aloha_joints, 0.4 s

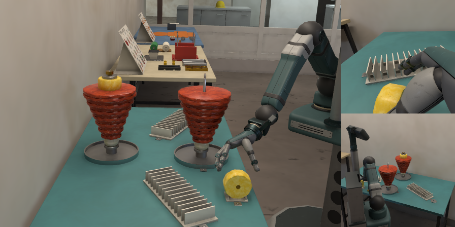R joints -92 41 102 -23 61, 5 692 104, -54 53 -66, 68 74 4, 96, tips 15 -12 123, 21 106 124, 4 106 125. Torso joints 474. Base. Camera -695 1650 665, 69 -65 -31, -68 -73 2
[-1.597, 0.721, 1.783, -0.407, 1.058, 1.00, 0.015, -0.012, 0.123, 0.021, 0.106, 0.124, 0.004, 0.106, 0.125, 0.474, 0.000, 0.000, 0.000]

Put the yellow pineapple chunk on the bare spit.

[-1.598, 0.815, 1.766, -0.486, 1.058, 0.97, 0.015, -0.006, 0.125, 0.021, 0.104, 0.125, 0.004, 0.104, 0.125, 0.474, 0.000, 0.000, 0.000]
